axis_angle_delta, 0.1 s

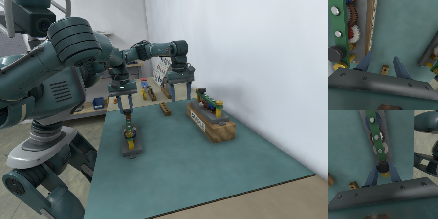R 297 70 110, 0 0 -100, -93 -37 0, 30. L 520 163 127, 0 0 -100, -93 -37 0, 60. Base. Camera 593 -595 384, -18 91 -37, 98 16 -8

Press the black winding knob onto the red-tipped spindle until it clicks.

right position: 0.0 0.0 -0.2; rotation: -0.57 0.23 0.79 0.2; gripper: 0.0
left position: 0.0 0.0 0.0
base: 0.0 0.0 0.0
